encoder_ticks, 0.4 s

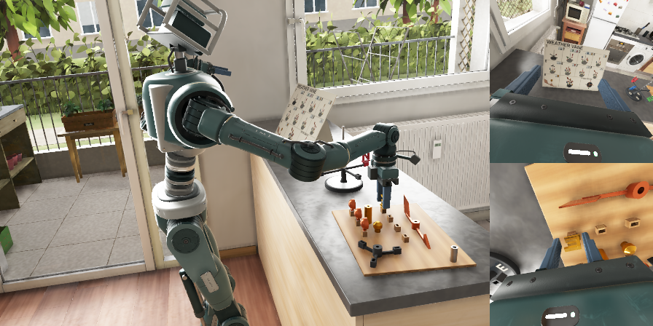R joints 63 41 -63 70 -112 91 37, 554 -309 45, 0 -1 -100, -21 -98 1, 41. L joints -41 44 96 118 104 -73 159, 275 554 371, 95 -7 -29, -7 -100 -1, 110. Torso joints 483. Base. Camera -75 -1347 612, 19 92 -33, 97 -23 -9
2765,2509,1333,2848,772,3087,2468,41,1578,2554,3136,3392,3229,1219,3860,110,483,0,0,2048

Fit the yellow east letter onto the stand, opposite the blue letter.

2765,2509,1332,2848,772,3088,2469,1,1578,2554,3135,3392,3229,1219,3859,110,483,0,0,2048
